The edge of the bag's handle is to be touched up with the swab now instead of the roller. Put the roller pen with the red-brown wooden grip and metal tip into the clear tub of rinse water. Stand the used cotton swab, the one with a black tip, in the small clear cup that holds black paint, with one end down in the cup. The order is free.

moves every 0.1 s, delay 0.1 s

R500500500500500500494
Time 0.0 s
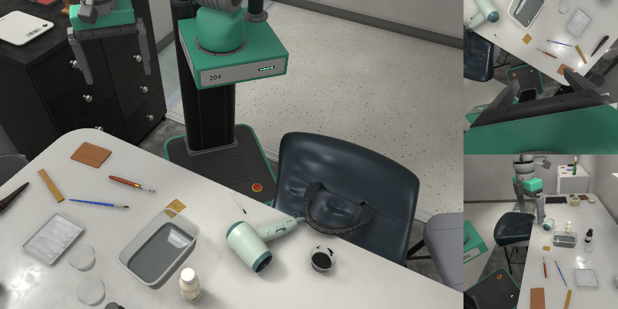C549 R438622416500600500404500473110e482549497

R504505499500501500500
R510512497500503500481
R519523495500511500500
R527532492499523499478
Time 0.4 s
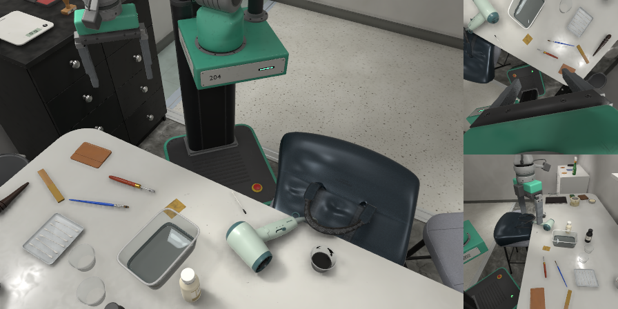C549 R440626415500600500403500476098e482549497

R531537491498534498500
R531537491497541498485
R530536491497545497500
R530536491496546495487
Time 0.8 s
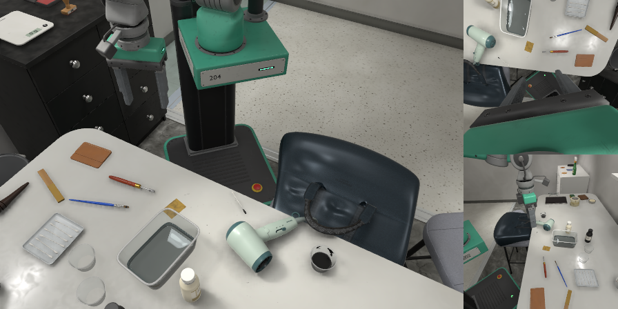C549 R454642411501600497405502531069e484550497

R530536491496546494500
R530535492497545494486
R530536492497546493500
R529536491497545493486
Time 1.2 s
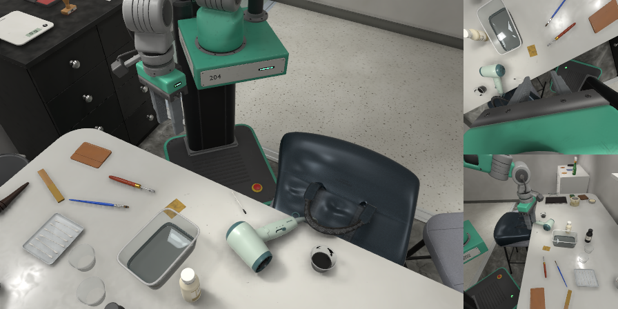C549 R464655408504600492436509576046e485551496

R529535491498545492500
R530535491499545492487
R530536491500546492500
R530537492501546492495
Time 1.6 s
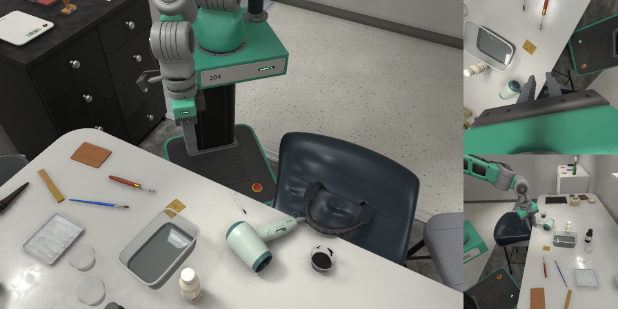C549 R476669405507599487494513599025e485553493

R529537491502546492500
R529538491502546492500
R528538491503545493500
R529540491503545493500
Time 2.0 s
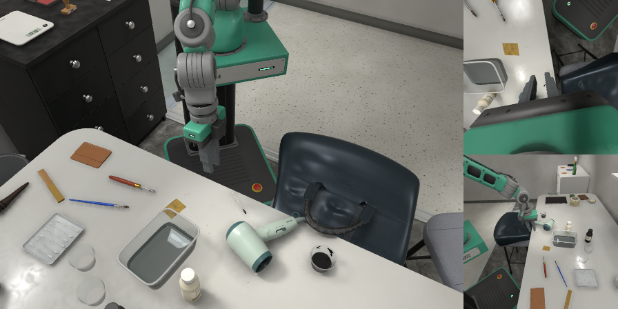C549 R489686401508599486561506579022e487559482

R529543491502538494500
R527545492501526496500
R521537493500514498500
R514528496
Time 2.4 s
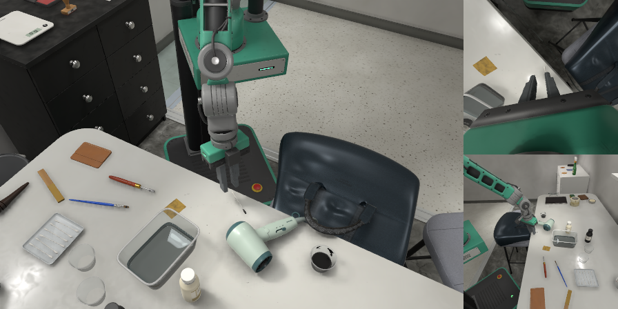C549 R499703398508599486587500549022e491567471

R508516497
Re500508499
R501501499
hold
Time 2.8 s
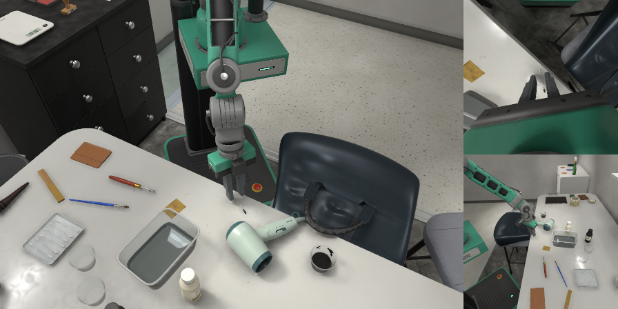C549 R501707397508599485588500548022e492570469

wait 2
R500502501
R499504501500501499500
R499505501
R499504500
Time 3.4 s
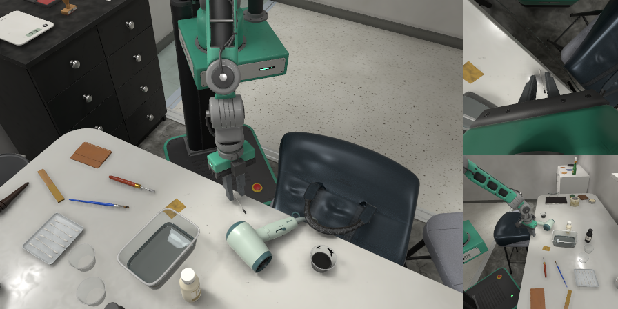C549 R501708397509598485588500547022e491570468

R500504501500501500500
R500504501
R500504501
R500503500
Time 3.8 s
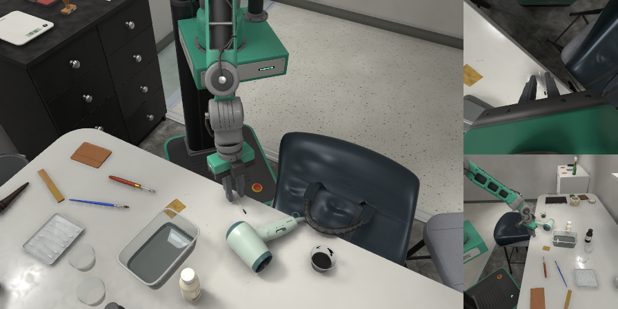C549 R501710398508598485589500546022e492571468

R500503500
R500500500
hold
hold
hold
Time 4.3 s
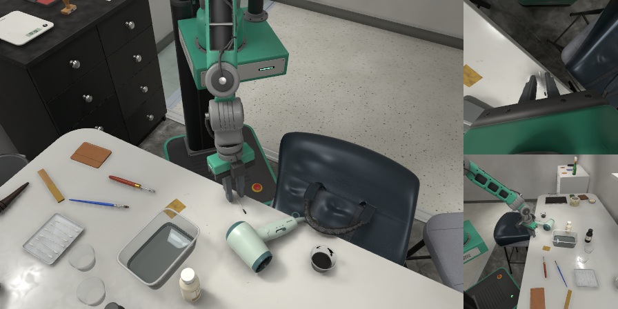C549 R501710398508598485589500546022e492571468

hold
hold
R500500500500500500478
hold
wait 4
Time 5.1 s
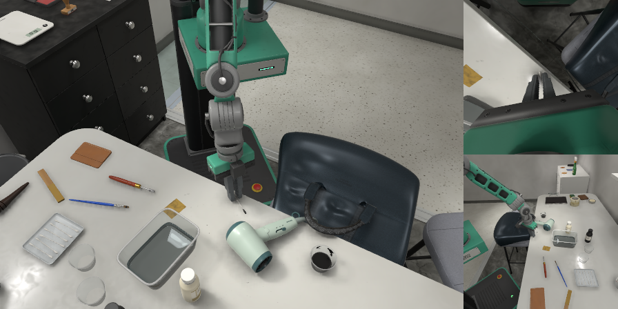C549 R501710398508598485589500546007e492571468

hold
hold
R500488499
R502476497499498501500
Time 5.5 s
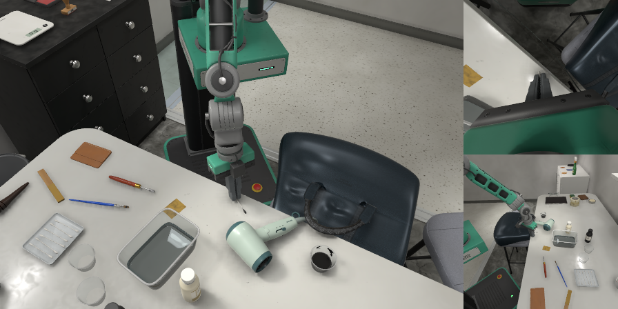C549 R501710398508598485589500546004e492571468

R509464489497489505500
R518462480495477510500
R525465471494466516500
R528473467493460520500
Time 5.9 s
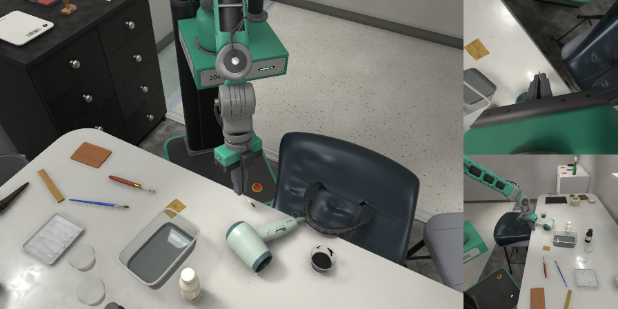C549 R506696392503598481577510563004e494566473

R529481465494457522500
R531485464495457523500
R531488464497458525500
R532490463498459526500
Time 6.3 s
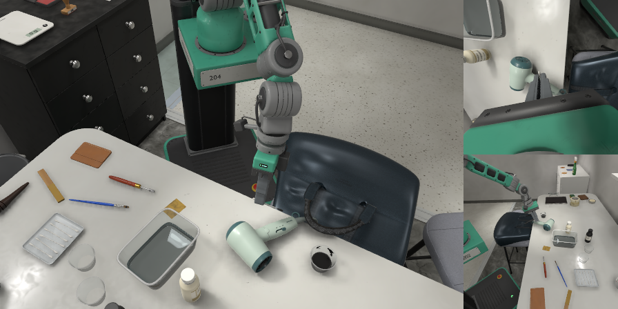C549 R517688379488595471523531592004e504567470

R532492462500458527500
R532493462501459528500
R531493463503461529500
R532494462504463529500
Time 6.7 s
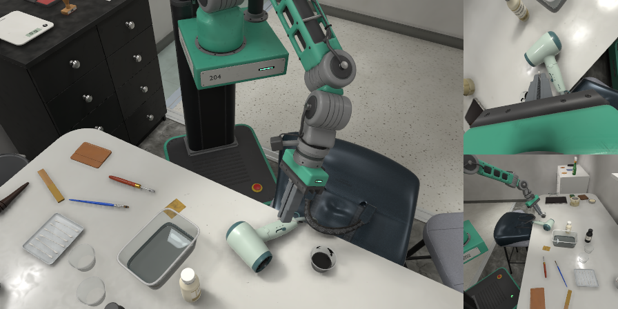C549 R530685364473588461458526587004e517576463

R531496462504471524500
R530498462503479518500
R526502468502487512500
R520508476
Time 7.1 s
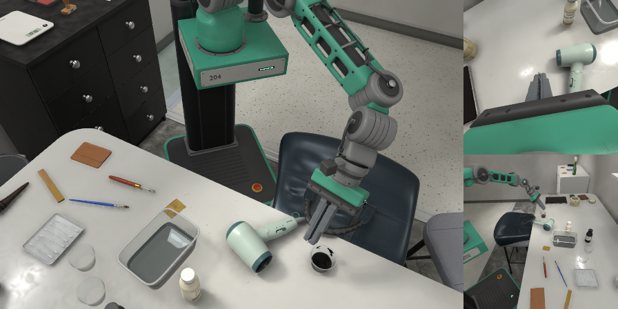C549 R543683349463581455425503566004e531593455

R512509485499498502500
hold
hold
R500500499
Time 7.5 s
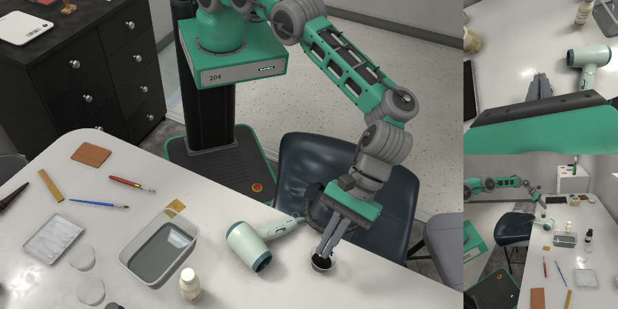C549 R547685344462580453423500563004e536608451

hold
hold
R500508500
R500517501
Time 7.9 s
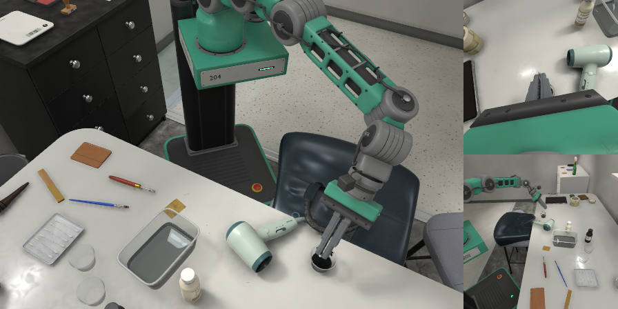C549 R547686344462580453423501563004e536609451

R501525501
R502525500500499500500
R502522500
R501516500500500500512
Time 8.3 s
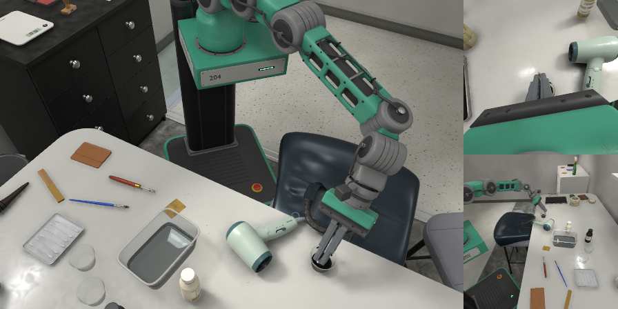C549 R548695344462580453422500563004e537613450

R501507500
hold
R500500500
hold
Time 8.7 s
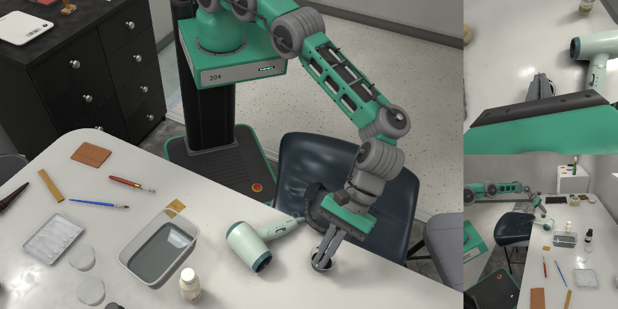C549 R548698344462580453423500563011e537616450

hold
hold
hold
R499490504
R497480508
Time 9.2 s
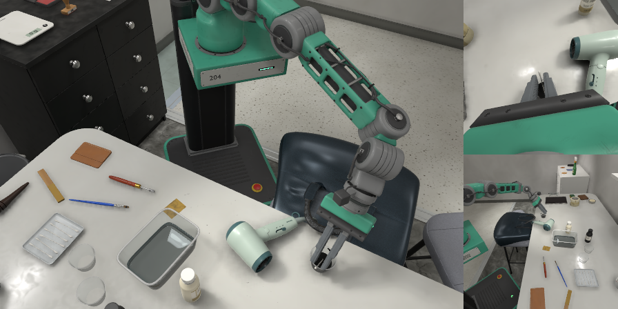C549 R548698344462580453423500563016e537616450

R486475515500501499503
R472481521500502498500
R461485525500505496504
R451489529501510492500
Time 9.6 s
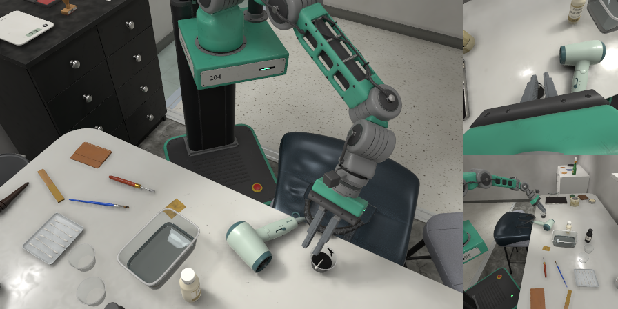C549 R541690351463580453424502564020e533600454

R443493531502514487500
R438496532505517483500
R437497532508519481504
R438498531511520480500
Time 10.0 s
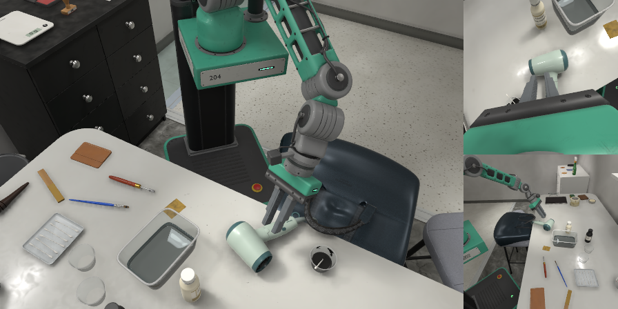C549 R515687365471589465442513580024e512576461

R438498530512520481500
R436498530512521482500
R437499530513521483504
R438499530513521485500
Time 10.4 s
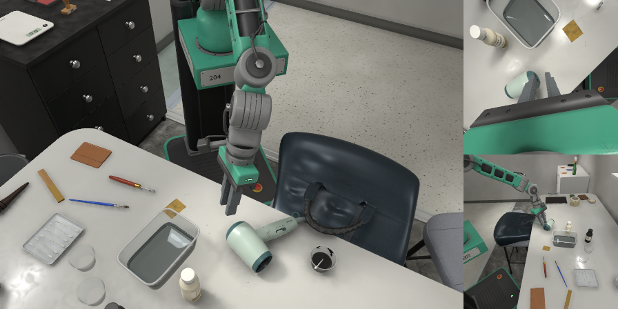C549 R493687376486597483466512593027e499569464

R437498530512521487500
R436498531509521491500
R435499531506522495504
R436501531503522498500
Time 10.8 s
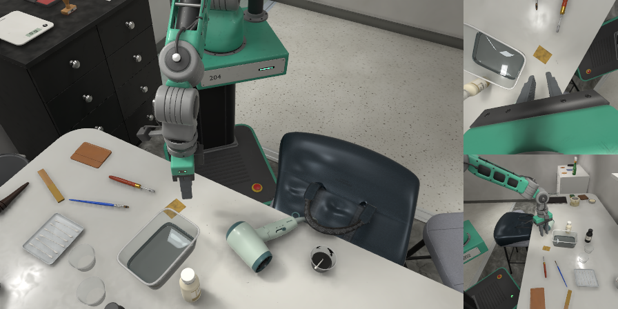C549 R468687388499600499496501600031e483567465

R437504531501522500500
R438509531501520500500
R440516530501519501500
R447527527501514501500
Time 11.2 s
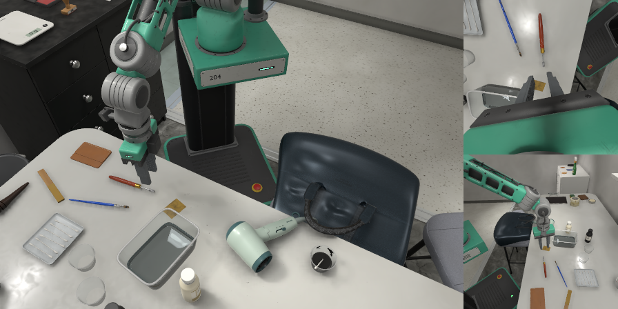C549 R440690402501600500528499596032e471567470

R458532521500508501500
R472530514500504501500
R484522507
R495512503
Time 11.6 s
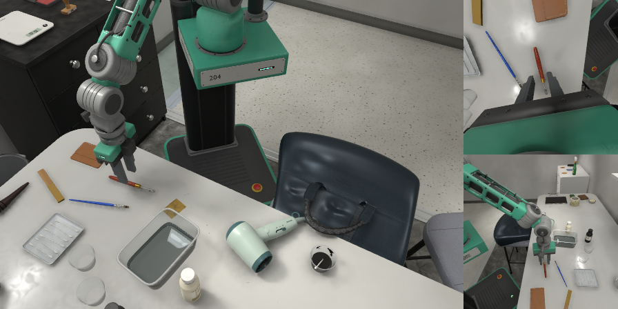C549 R427701408501600501536499593032e464572469

hold
hold
R500508499499499500500
R500516499499499500490
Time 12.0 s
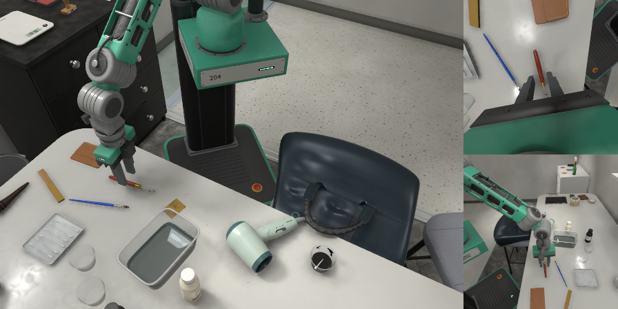C549 R427703408500600500536500593032e463573468

R500519500
R500515499
R500509500
Re498495495
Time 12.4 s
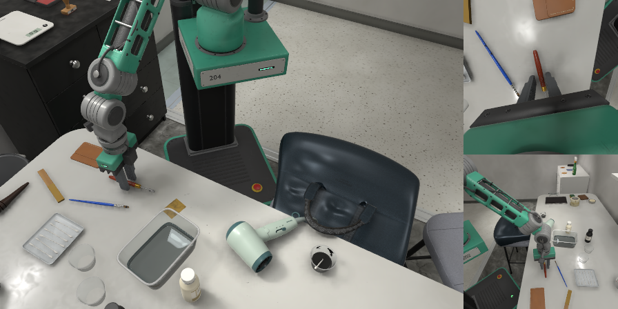C549 R427710409500600500535500594022e462577466

hold
R500500500500500500478
Re500496497
hold
